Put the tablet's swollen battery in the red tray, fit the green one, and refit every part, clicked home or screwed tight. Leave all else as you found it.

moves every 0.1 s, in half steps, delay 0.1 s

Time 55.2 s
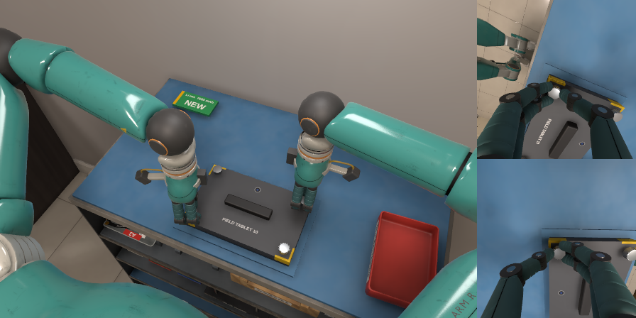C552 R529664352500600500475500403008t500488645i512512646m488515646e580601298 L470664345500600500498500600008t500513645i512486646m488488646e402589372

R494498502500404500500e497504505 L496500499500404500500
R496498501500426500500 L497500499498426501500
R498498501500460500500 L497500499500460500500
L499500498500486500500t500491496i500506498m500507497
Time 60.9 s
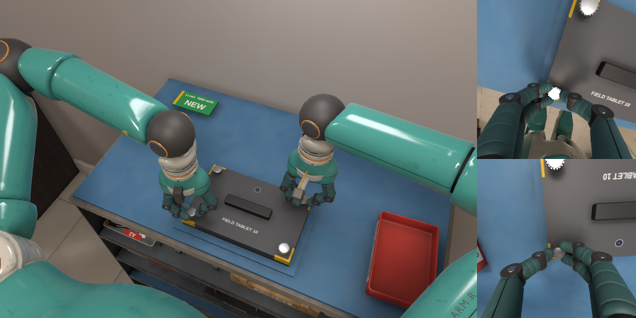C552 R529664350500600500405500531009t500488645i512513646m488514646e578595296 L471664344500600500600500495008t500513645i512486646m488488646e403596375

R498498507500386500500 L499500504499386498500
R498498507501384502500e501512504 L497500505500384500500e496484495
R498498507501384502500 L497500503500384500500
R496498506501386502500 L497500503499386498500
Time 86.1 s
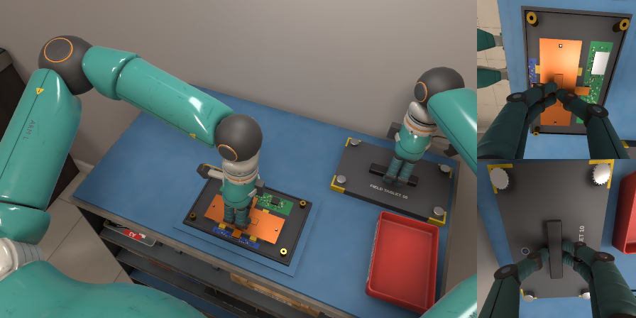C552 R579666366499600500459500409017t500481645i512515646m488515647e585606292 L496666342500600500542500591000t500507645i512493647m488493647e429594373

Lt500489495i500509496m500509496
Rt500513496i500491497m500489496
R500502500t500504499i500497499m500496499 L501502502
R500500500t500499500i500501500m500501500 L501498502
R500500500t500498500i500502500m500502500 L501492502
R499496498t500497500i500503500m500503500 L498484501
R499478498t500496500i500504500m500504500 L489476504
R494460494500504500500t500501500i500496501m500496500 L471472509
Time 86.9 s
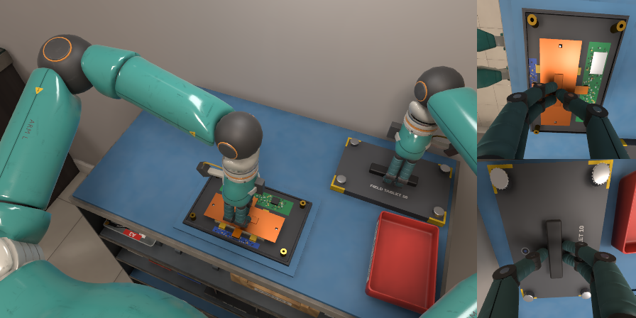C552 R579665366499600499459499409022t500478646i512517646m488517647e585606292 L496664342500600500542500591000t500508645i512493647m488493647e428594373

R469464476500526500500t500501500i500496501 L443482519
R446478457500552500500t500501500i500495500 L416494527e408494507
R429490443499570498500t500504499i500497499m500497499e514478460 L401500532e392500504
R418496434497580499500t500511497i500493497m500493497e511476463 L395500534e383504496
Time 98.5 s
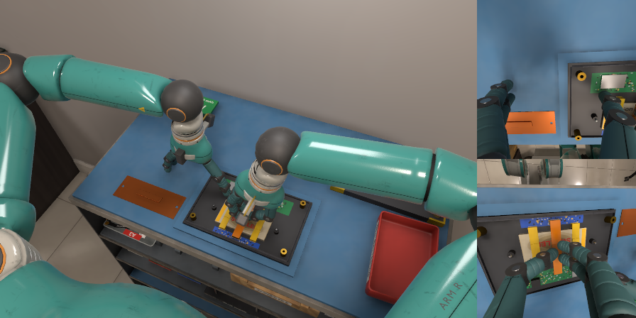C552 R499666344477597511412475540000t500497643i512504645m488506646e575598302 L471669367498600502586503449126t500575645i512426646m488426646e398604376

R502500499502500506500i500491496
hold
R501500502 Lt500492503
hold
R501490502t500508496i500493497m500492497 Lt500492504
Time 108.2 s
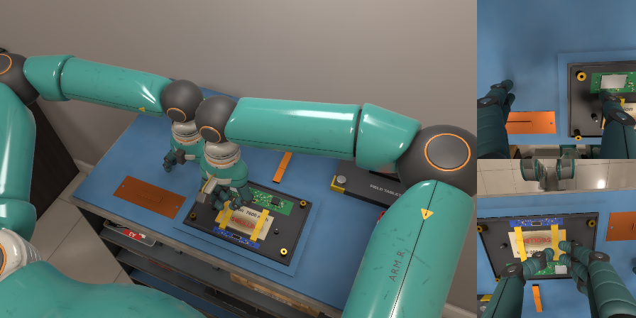C552 R489660348500600500409500541006t500488646i512511647m488511647e555590315 L471669367498600502586503449126t500576645i512426646m488426646e398604377

R500530500 Lt500493503
R500530500
R501520502
R501514502
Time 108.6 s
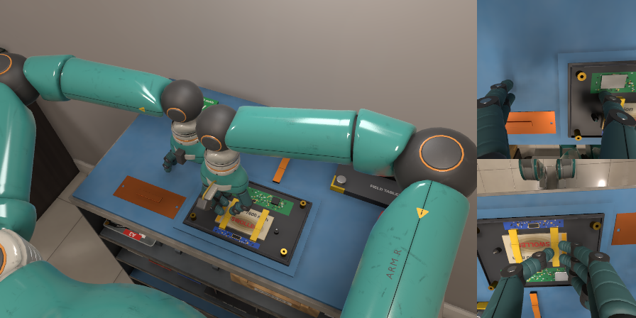C552 R489665348500600500409500541006t500488646i512511647m488511647e555592316 L471669367498600502586503449126t500576645i512426646m488426646e398604377

R501510502
Lt500492503
R503504501
Rt500505500i500495500m500495500
hold
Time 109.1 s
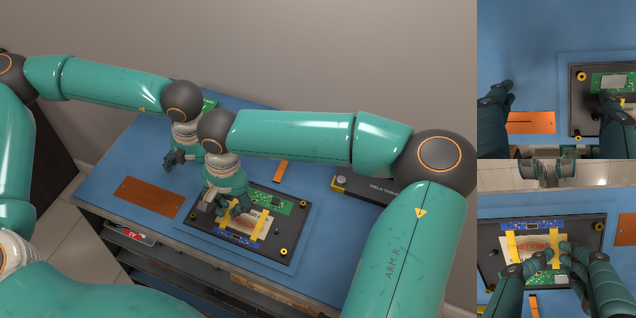C552 R489666348500600500409500541006t500488645i512511647m488511647e555593317 L471669367498600502586503449126t500576645i512426646m488426646e398604376

Rt500505500i500494500m500495500
Rt500501499i500498499m500499499 Lt500491503
Rt500506497i500495498m500496498 Lt500491503
Lt500491504
Rt500507497i500494497m500495498
R504504499t500506498i500494497m500495498 Lt500490504
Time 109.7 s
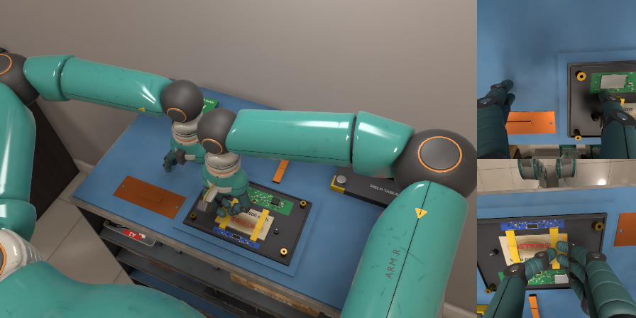C552 R489666348500600500409500541000t500492645i512507647m488507646e555593317 L471669367498600502586503449126t500575645i512426646m488426646e398604377

R506504498501500504500t500507497i500494497m500495498
R506502498503502510500t500508497i500494498m500494498
R508502498504502513500i500493497
R508500498506500513500t500509496i500492497m500492497
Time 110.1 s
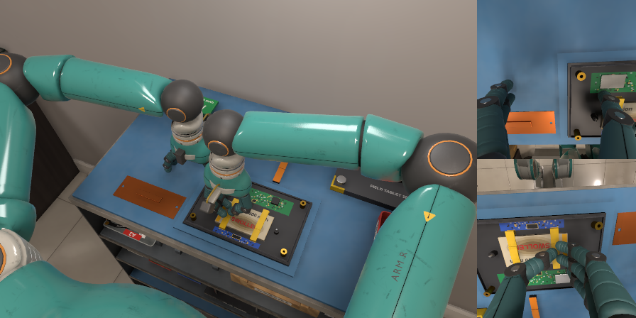C552 R490666347495600502409495542000t500493645i512507646m488507646e557594315 L471669367498600502586502449126t500575646i512426646m488426646e398604377

R508500498506500513500
R506500500505500515500t500509496i500490496m500490496e529504480 Lt500491503
R506500500505500515500t500510495i500489495
R508498499507500515500
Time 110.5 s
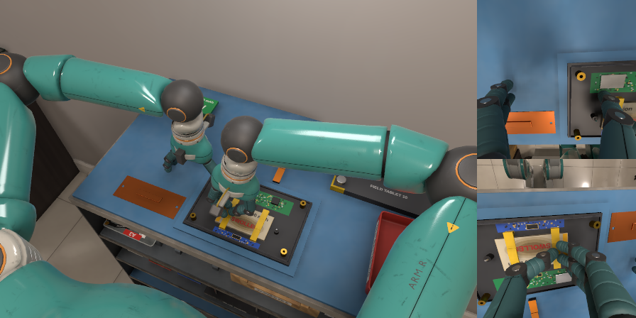C552 R490666347485599507410483541000t500495644i512508647m488508647e564595311 L471669367498600502586503449126t500575646i512426646m488426646e398604376

R508498499507500515500 Lt500492503
R506498500507500515500
R506496500506500511500
R504496501
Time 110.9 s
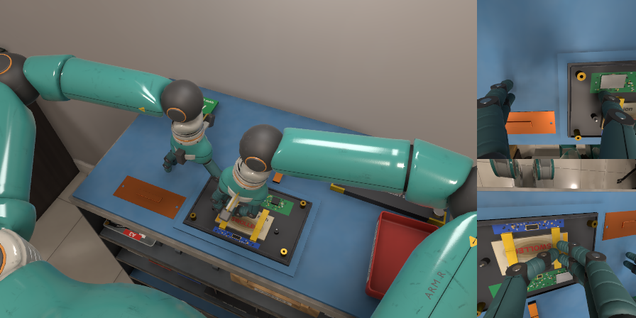C552 R491666347474596512413472540000t500496644i512508648m488509648e571598307 L471669367498600502586503449126t500575645i512426646m488426646e398604376

hold
hold
R501500502
R499498503
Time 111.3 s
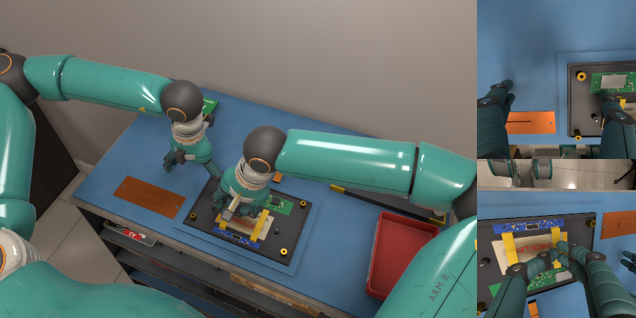C552 R491666347473596512413471540000t500495644i512508648m488508648e572598306 L471669367498600502586503449126t500575645i512426646m488426646e398604376

R499494503497500499500
R499490503496500495500
R497486503494500487500
R495484504491500480500
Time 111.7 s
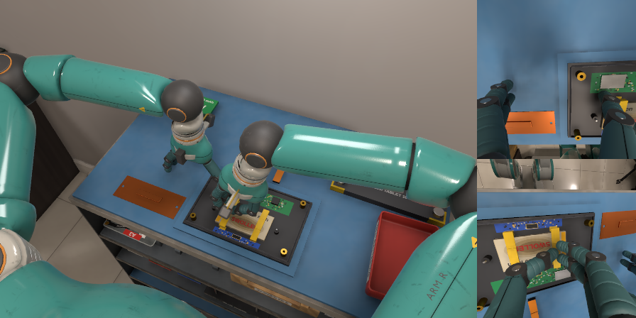C552 R491664347476597510412474541000t500494644i512508647m488508647e571597307 L471669367498600502586503449126t500575645i512426646m488426646e398604376

R493486504491500478500
R495488504489500480500
R497492503493500485500
hold
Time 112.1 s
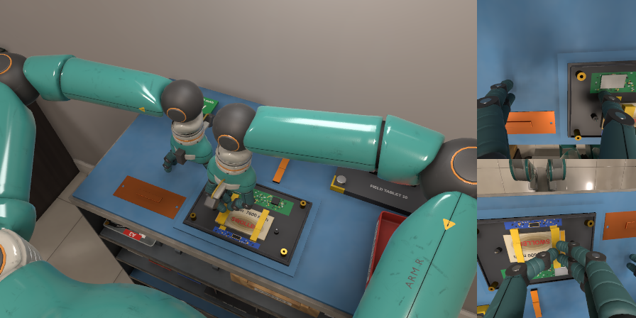C552 R490661347491600503410491542000t500494644i512508647m488508647e562592312 L471669367498600502586503449126t500575645i512426646m488426646e398604377

R501500502499500498500
hold
hold
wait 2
R514500523t500508496i500490496m500491496
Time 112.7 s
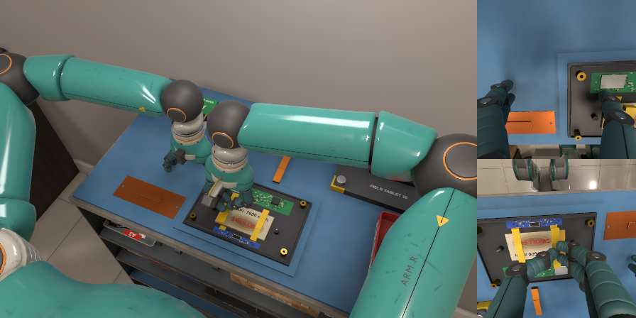C552 R490661347493600503410493542000t500494644i512508647m488508647e559591313 L471669367498600502586503449126t500575645i512426646m488426646e398604376

R526500548t500506497i500492496m500492496e503506501
R541500573i500493497m500493497e499510504
R548498590t500505498m500494497e493514511
R554500600499500498500t500505498i500495498 Lt500491503
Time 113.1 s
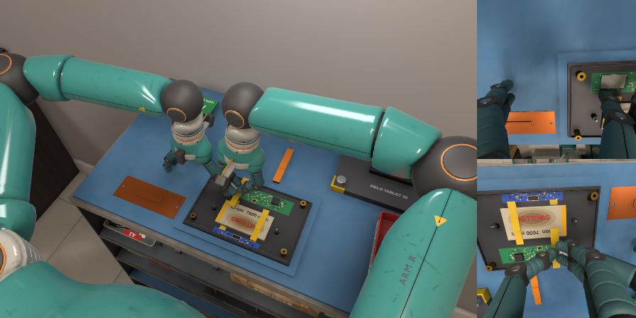C552 R497660359493600503410493542000t500493645i512507647m488507647e560593313 L471669367498600502586503449126t500575645i512426646m488426646e398604376

R554502600501500496500m500495498
R546512582t500505498m500496498
R532522561502500499500 Lt500491504
R517534534503500501500
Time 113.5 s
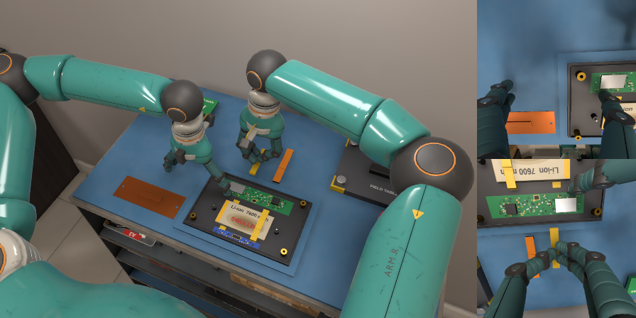C552 R507661379495600503409494542000t500493645i512506647m488506646e556598318 L471669367498600502586503449126t500575645i512426646m488426646e398604377

R506538513503500503500t500504498i500496498 Lt500490504
R501528502e506506498
R500516500502500499500
R501510502m500497499 Lt500491503
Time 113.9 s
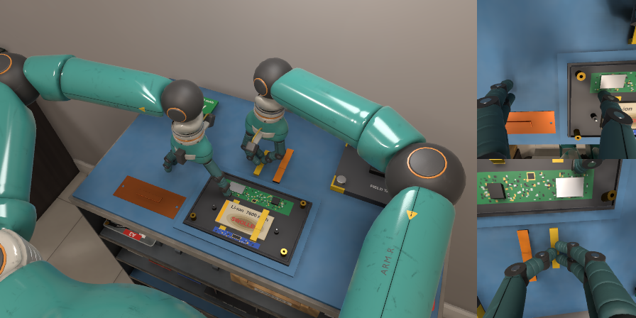C552 R509668381494600504409492542000t500492645i512506646m488506646e556603319 L471669367498600502586503449126t500575646i512426646m488426646e398604376

R501510502
Lt500492503
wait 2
R501506502t500503499i500497499m500497499 Lt500492503
R501504502t500499499i500501499m500501499
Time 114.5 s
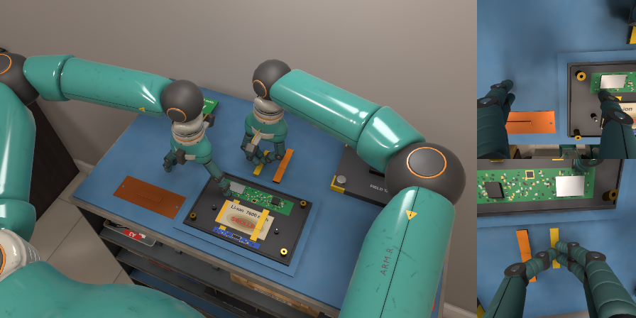C552 R509668381494600505409493542000t500493645i512506646m488506647e556602319 L471669367498600502586503449126t500575646i512426646m488426646e398604377

R501502502t500495501i500505500m500505500 Lt500492503
R501500502t500494501i500506500m500506500
R500482500t500493502
R501466496t500496501i500501500m500501500
R500460479t500499500 Lt500493502
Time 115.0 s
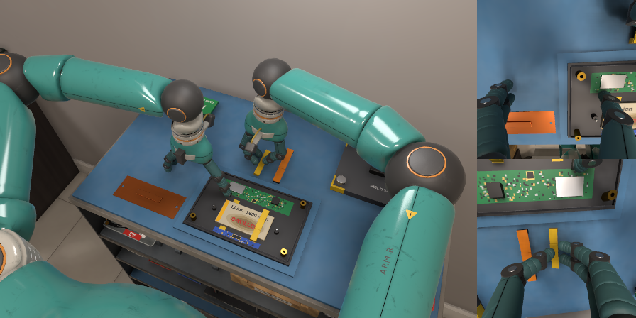C552 R509667381494600505409493542006t500488645i512511646m488511646e556602319 L471669367498600502586503449126t500575646i512426646m488426646e398604376

R498466454497500499500t500501500
R495482428497500497500
R492496412496500495500t500501500e533472466
R492500404496500495500e531470465 Lt500492503
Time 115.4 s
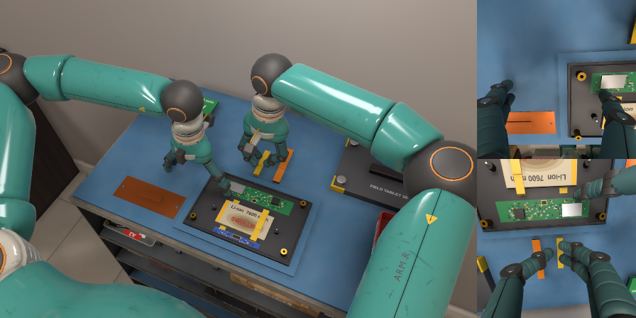C552 R508660371495600504409494542007t500487646i512511646m488511646e560597315 L471669367498600502586503449126t500576645i512426646m488426646e398604376

R493502401496500495500e529478467
R494502410497500497500e524482471
R494504424495500497500e516486478
R497502446495500497500 Lt500492504
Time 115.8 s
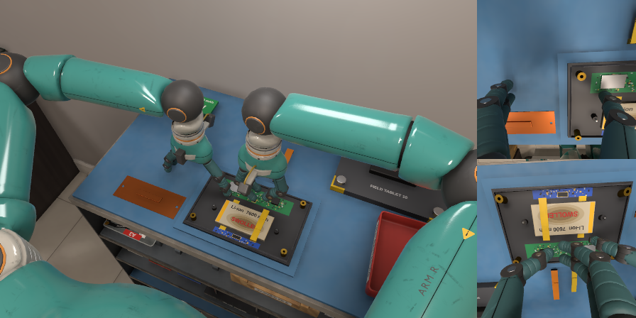C552 R506660350499600502409498542006t500487646i512511646m488511646e567591307 L471669367498600502586503449126t500576645i512426646m488426646e398604376

R498500467 Lt500491504
R499500484
R500502494
hold
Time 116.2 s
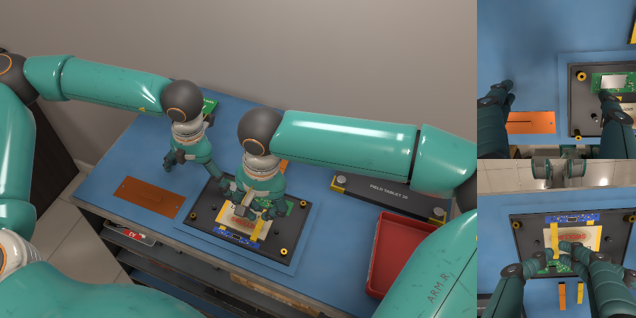C552 R505660341500600500409500542006t500487646i512511646m488511646e569590305 L471669367498600502586503449126t500575646i512426646m488426646e398604377

hold
hold
hold
hold
R500514500
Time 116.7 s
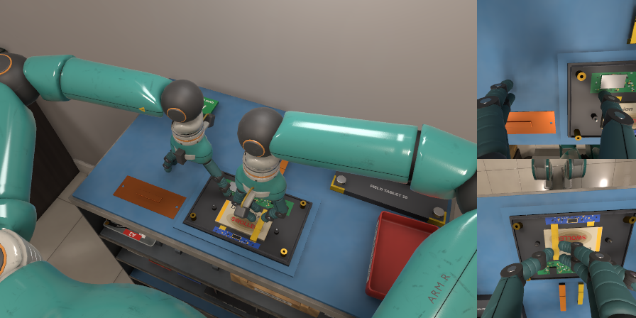C552 R505660341500600500409500542006t500487646i512511646m488511646e569590305 L471669367498600502586503449126t500575646i512426646m488426646e398604376

R499528498
R499528498
R500520500
R500514500
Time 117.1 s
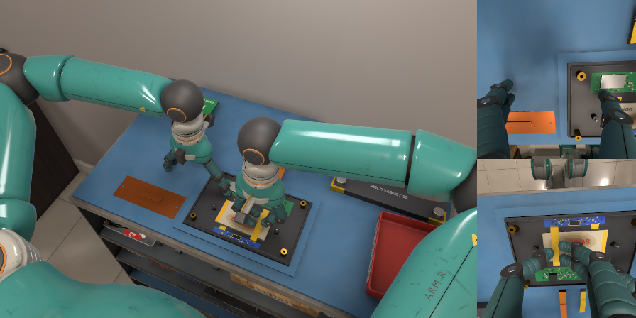C552 R505665340500600500409500542006t500487646i512511646m488511646e569592306 L471669367498600502586503449126t500575646i512426646m488426646e398604376

R500508500
R501506502
Lt500492503
Rt500505500i500496500m500496500
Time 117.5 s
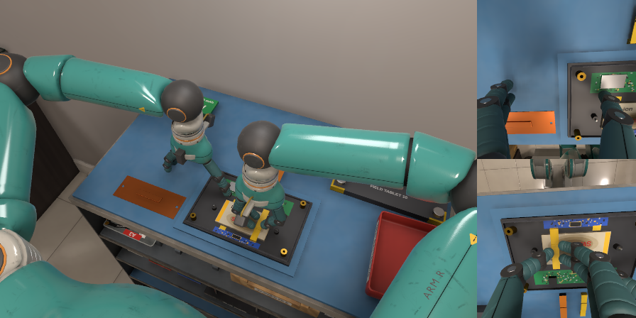C552 R505666340500600500409500542006t500488646i512511646m488511646e569593306 L471669367498600502586503449126t500575646i512426646m488426646e398604376

hold
Rt500505500i500496500m500496500
Rt500506499i500496500m500501500
Rt500506498i500497499m500496499
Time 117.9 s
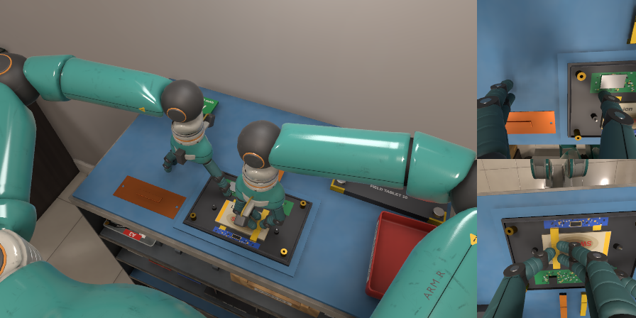C552 R505666340500600500409500542001t500490646i512508647m488508647e569593306 L471669367498600502586503449126t500575646i512426646m488426646e398604377

Rt500511495i500493497m500492497
Rt500513494i500490496m500489496
Ri500491496
hold
R503504501 Lt500493502
R504504501501500502500
R506502500502500508500
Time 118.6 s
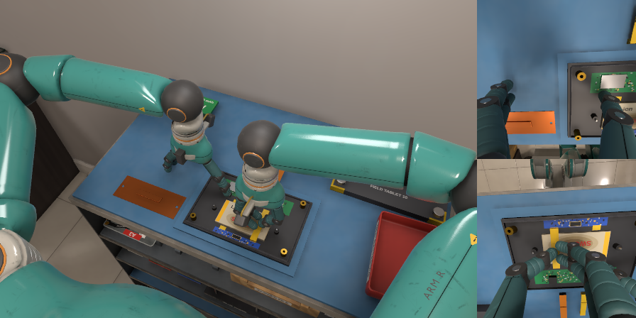C552 R505666340500600500409500542000t500493646i512506646m488506646e569593306 L471669367498600502586503449126t500575646i512426646m488426646e398604377

R508502498506500513500
R508502498507500515500
R508500499507500515500
R508500499505500515500 Lt500492503
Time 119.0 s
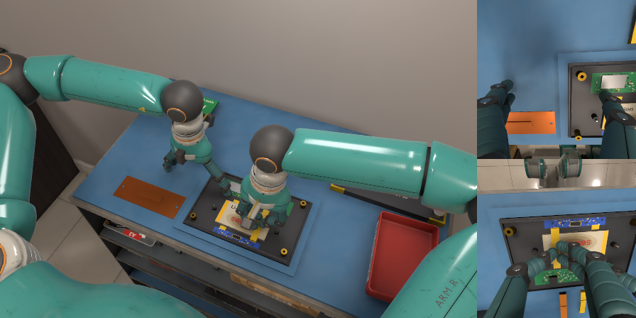C552 R505666340492600504409491542000t500494645i512507647m488507647e574595302 L471669367498600502586503449126t500576645i512426646m488426646e398604377

R506500500507500515500e526504470 Lt500491504
R506498500507500515500
R506498500507500515500
R506498500507500515500
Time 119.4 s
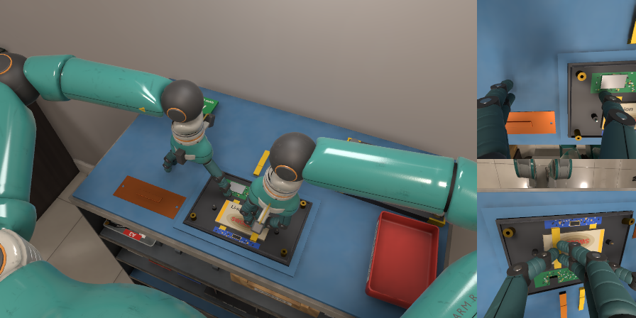C552 R506666339481598509411479541000t500496645i512509648m488509648e580596296 L471669367498600502586503449126t500576645i512426646m488426646e398604377

R506496500506500511500
hold
hold
hold
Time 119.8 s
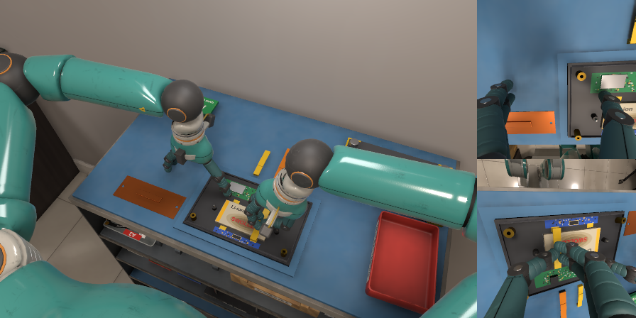C552 R507666339474596512413471540000t500497644i512504645m488509648e583598291 L471669367498600502586503449126t500575645i512426646m488426646e398604377

R501482502t500509495
R499466503497500499500t500505497i500497498m500491495
R494470506490500482500t500498499i500502500m500496497
R489486510482500464500t500493501i500506501m500500498
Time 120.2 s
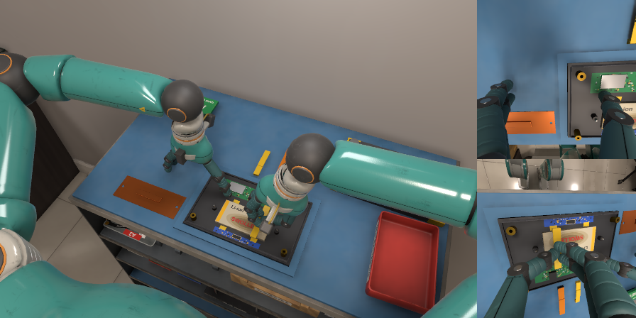C552 R507662339474596512413471540000t500496644i512504645m488509648e583597291 L471669367498600502586503449126t500575646i512426646m488426646e398604377

R489496510484500465500t500493501m500501499
R492502507488500475500t500494501m500503500e450474541
R497504503493500485500t500497501m500502501e468486525
R499502503498500494500
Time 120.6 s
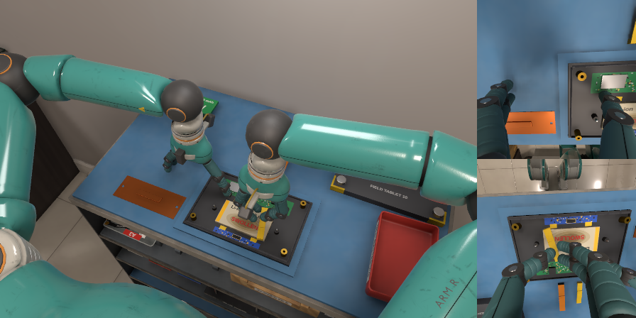C552 R505660341497600501409497542003t500489645i512509646m488509646e570590303 L471669367498600502586503449126t500576645i512426646m488426646e398604377

Rt500501500
Rt500501500
hold
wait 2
R505500503501484504500t500499500i500501500m500501500
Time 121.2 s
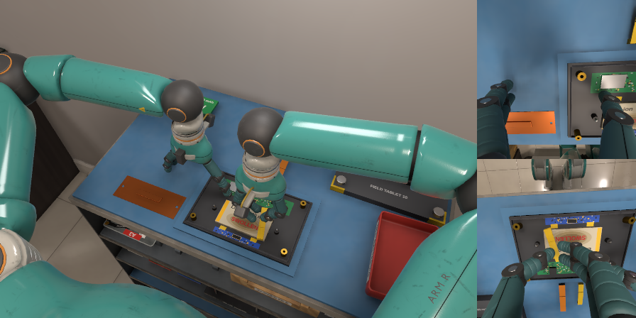C552 R505660341499600500409499542004t500489645i512510646m488510647e569590305 L471669367498600502586503449126t500576645i512426646m488426646e398604377

R508500504502468506500
R509500503502468506500
R508498504502474506500
R505500503501484504500
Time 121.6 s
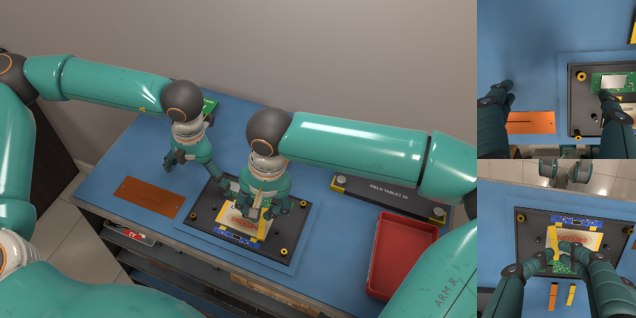C552 R506660341496600501403496523006t500488646i512510646m488511647e571592303 L471669367498600502586503449126t500576645i512426646m488426646e398604376

R501500502501492502500
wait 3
Lt500492503
hold
hold
R501512502493500498500t500501500i500499500m500499500
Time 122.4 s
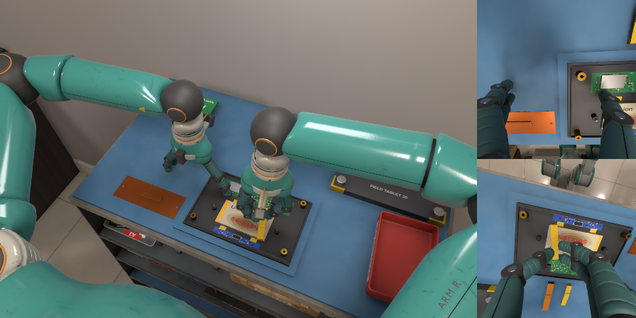C552 R506660341494600501402494517006t500488646i512511646m488511647e573593302 L471669367498600502586503449126t500576645i512426646m488426646e398604377

R499524503487502494500
R497524503489502493500e480502521
R499520504494500496500
R501514502497500499500
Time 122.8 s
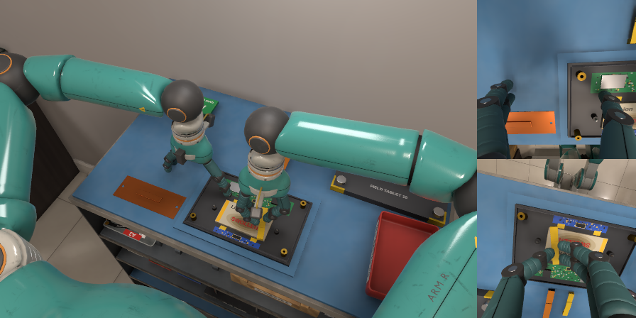C552 R506663341498600495402499519004t500489645i512510646m488511647e570594306 L471669367498600502586503449126t500576645i512426646m488426646e398604376

R501510502
R501506502
hold
Rt500504500i500496500m500495500
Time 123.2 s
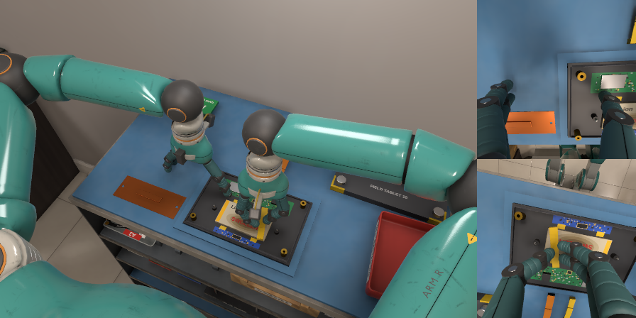C552 R506666341499600493402500519004t500489645i512510646m488510647e569595307 L471669367498600502586503449126t500576645i512426646m488426646e398604377

Rt500505500m500494500
Rt500505500i500495500
Rt500502499i500499500m500497499
Rt500505498i500496499m500495498
